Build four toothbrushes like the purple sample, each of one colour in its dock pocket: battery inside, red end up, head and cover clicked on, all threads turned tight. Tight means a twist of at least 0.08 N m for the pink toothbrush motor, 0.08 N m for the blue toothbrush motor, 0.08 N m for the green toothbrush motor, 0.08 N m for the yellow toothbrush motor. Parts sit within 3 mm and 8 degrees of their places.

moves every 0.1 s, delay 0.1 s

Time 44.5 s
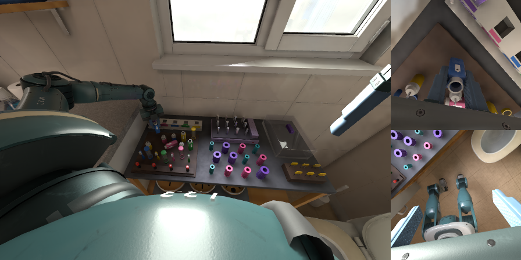C547 R563537276499600500585501447110e611495219 L444632382500600500591500542024e403545325 E532547

L534495537501524500500e543505524
L533495536501523500500e546505522
L531496534501521501500e548507519
L525500526500518501500
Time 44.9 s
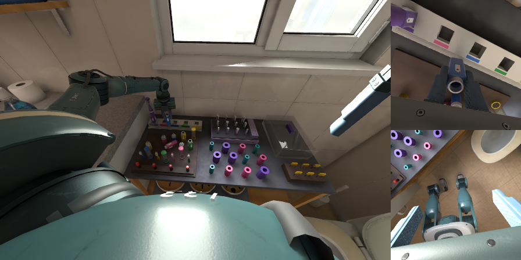C547 R563537276499600501585501447110e611495219 L459631398500600500600500509024e422548336 E532547

L516506517500514500500
L508508509501508500500
L502505504501503500500
L500501501
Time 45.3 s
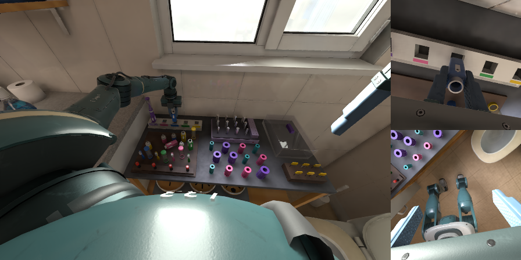C547 R563536276499600500585501447110e611495219 L465632404500600500600500492024e437552340 E532547

hold
hold
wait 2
L499500501
hold
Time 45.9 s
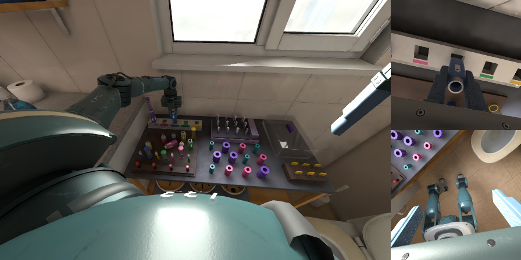C547 R563537276499600500585501447110e611495219 L465632404500600500600500492024e437552340 E532547

hold
hold
L501501500500501500500
L502503501
L501507501
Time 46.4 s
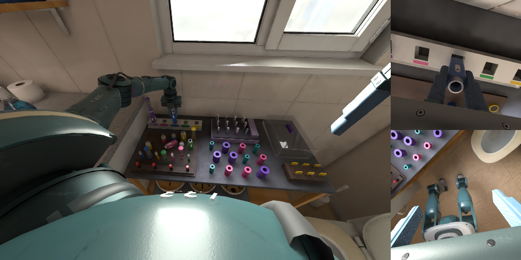C547 R563537276499600500585501447110e611495219 L465633405500600500600500492024e437552340 E532547

L500510501
L500512500
L500513500
L500513500
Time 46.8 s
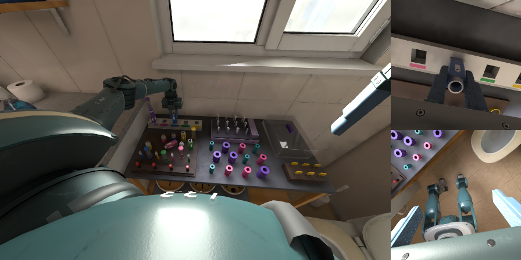C547 R563537276499600500585501447110e611495219 L465636405500600500600500491024e440555340 E532547

L500511500
L500507500
hold
hold
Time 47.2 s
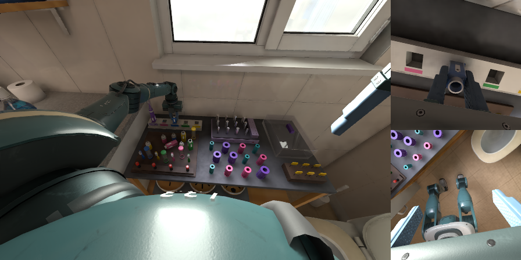C547 R563537276499600501585501447110e611495219 L465641405500600500600500491024e442558339 E532547

hold
L500501500500500500513
L500498500
L500485500
L502471498500501500500
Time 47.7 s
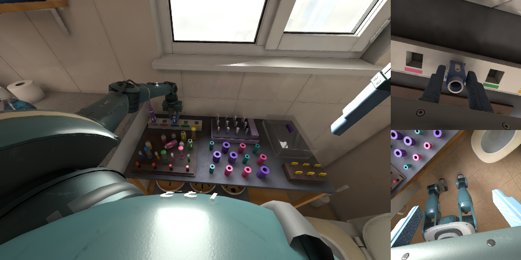C547 R563537276499600500585501447110e611495219 L466640405500600500600500491037e442557339 E532547

L506465487500507500500
L512468476500514500500e469475498
L518480465499520500500e472480495
L523492457499525500500e476487493
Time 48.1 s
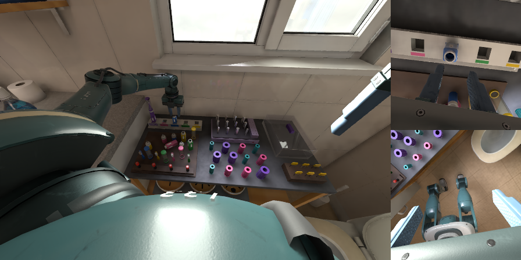C547 R563537276499600500585501447110e611495219 L469626398500600501597500477037e431549339 E532547

L524499453500528500500
L524500453500528500500
L524500454499527500500
L524500454499527500500
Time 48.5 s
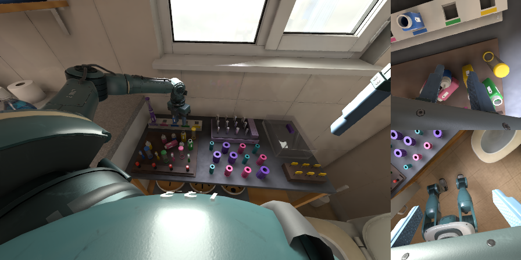C547 R563537276499600500585501447110e611495219 L479625378500600501581501441037e422545337 E532547

L524500455499526500500
L522500457499524500500e504497502
L518500464499520500500
L513500474500515500500
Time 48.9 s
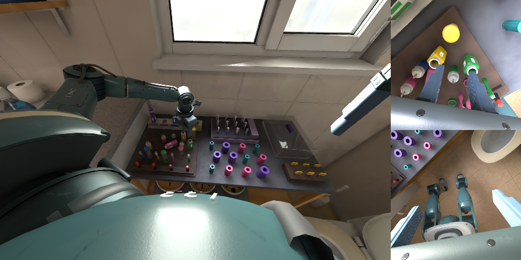C547 R563537276499600500585501447110e611495219 L488625360500600500554500416037e422544336 E532547

L507500486500509500500
L503500495
hold
hold
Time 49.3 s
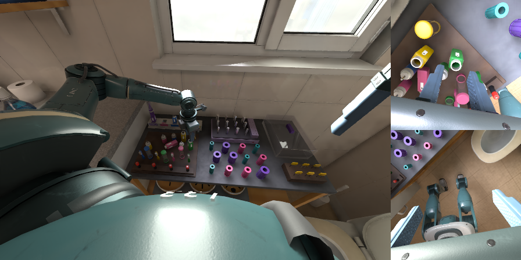C547 R563537276499600500585501447110e611495219 L491625354500600500544500410037e423544337 E532547

L500511501
L500522501
L500528500
L500527500
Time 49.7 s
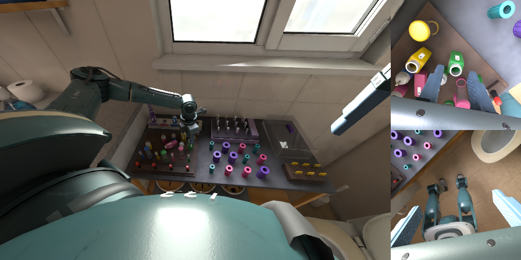C547 R563537276499600500585501447110e611495219 L491631354500600500545500410037e424546337 E532547

L500522500
L500516500
L500508500
L500503500
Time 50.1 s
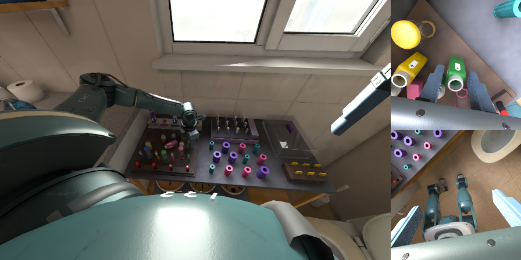C547 R563537276499600500585501447110e611495219 L491640354500600500545500410037e426550337 E532547

hold
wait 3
L500500500500500500485
hold
hold
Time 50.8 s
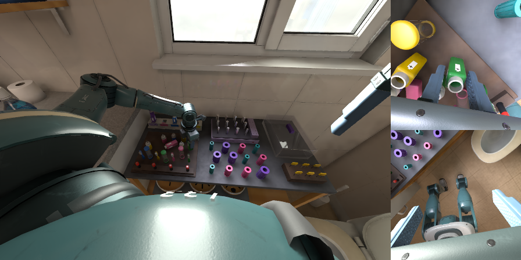C547 R563537276499600500585501447110e611495219 L491640354500600500545500411030e426551337 E532547

hold
L500492500
L500477500
L501462500e491483499
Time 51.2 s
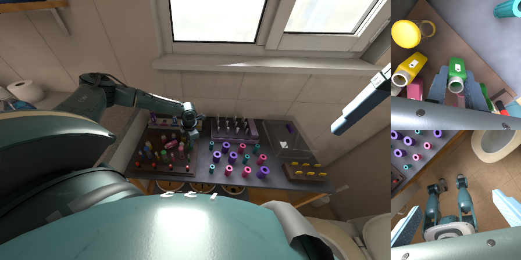C547 R563537276499600500585501447110e611495219 L491636354500600500545500411024e425549337 E532547

L500453500e491478499
L500449501
L500449502
L498458510499495500500
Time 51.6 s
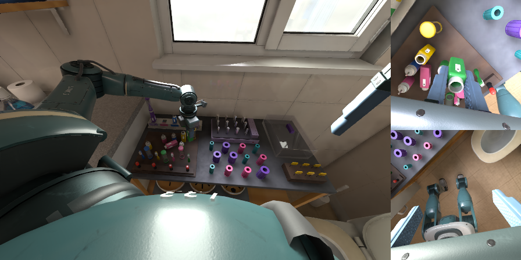C547 R563537276499600500585501447110e611495219 L491617355500600501545500410024e422542336 E532547

L495477524499485500500
L493497537500477500500
L492514543500474501500
L492522545500473500500
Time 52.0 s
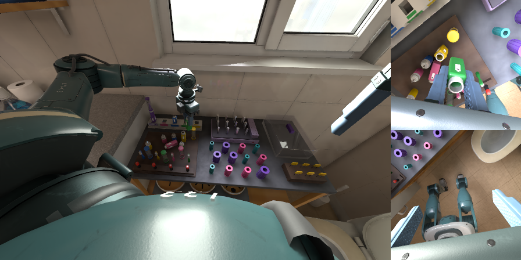C547 R563537276499600501585501447110e611495219 L488611369500600500568500427024e423540337 E532547

L492524545500473500500e520508507
L491525546501473500500
L491525546501473500500
L491524544501474500500
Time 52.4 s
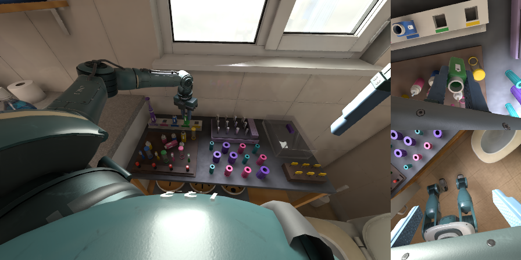C547 R563537276499600501585501447110e611495219 L486620386500600499589500455024e429543339 E532547

L492522542501476500500
L494521534501480500500
L496520521501485500500
L498515510501491500500
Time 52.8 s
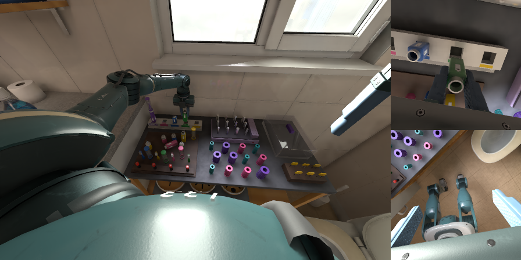C547 R563537276499600500585501447110e611495219 L483630401500600499599500487024e444551341 E532547

L499508503
L500502501
hold
hold
hold
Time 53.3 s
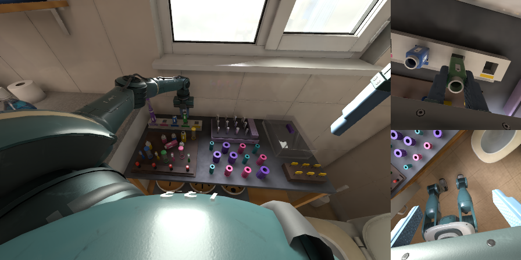C547 R563537276499600500585501447110e611495219 L482633403500600500600500492024e448554341 E532547

L501501501
L502503501500501500500
L502507501
L500510500
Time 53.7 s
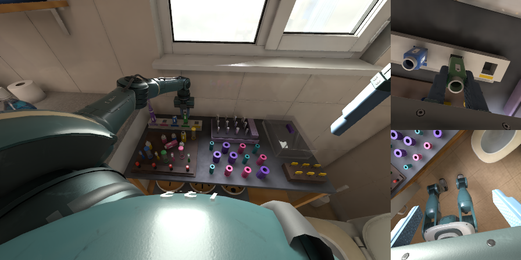C547 R563537276499600500585501447110e611495219 L483634403500600500600500491024e450555341 E532547

L500513500
L500513500
L500512500
L500510500
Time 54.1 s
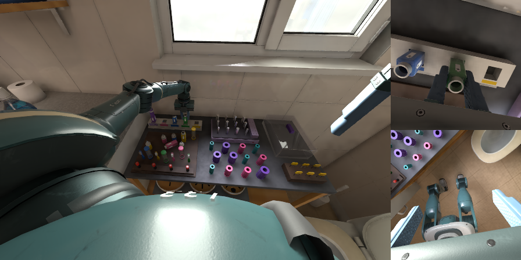C547 R563537276499600500585501447110e611495219 L483639403500600500600500491024e452557340 E532547

L500507500
hold
hold
hold
L500501500500500500512
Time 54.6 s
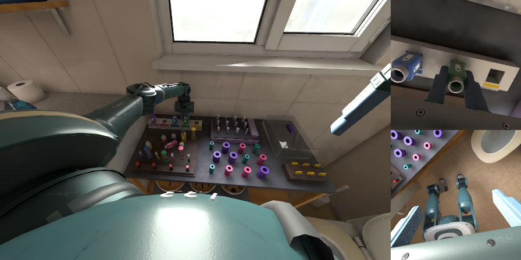C547 R563537276499600501585501447110e611495219 L483641403500600500600500491025e454559339 E532547

hold
L500500500
hold
L500492500
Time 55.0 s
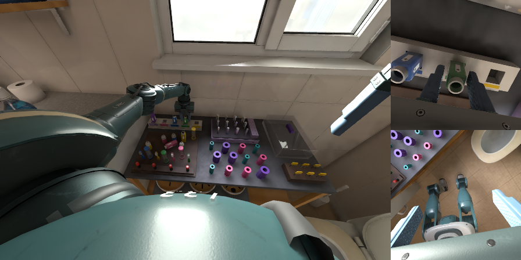C547 R563537276499600500585501447110e611495219 L483641403500600500600500491037e454559339 E532547

L500479499
L500473491500499500500e472477505
L499478478500498500500e461476502
L498484467500497500500e458479499
